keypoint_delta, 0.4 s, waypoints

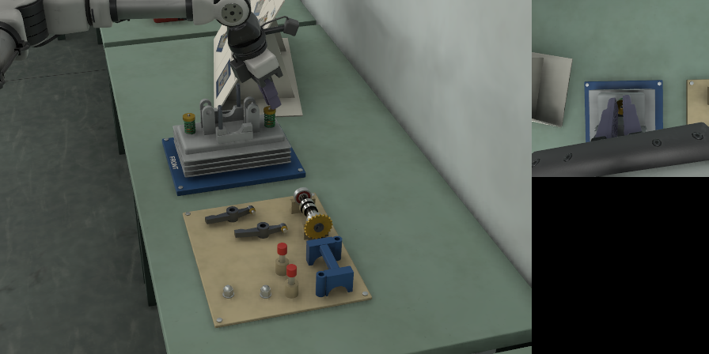R 6 719 1368, 31 94 15, 43 0 -90, 10. Base. Camera 1695, 0 55 84, 100 1 0

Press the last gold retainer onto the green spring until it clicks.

R501509501498501503502501495 B500500500
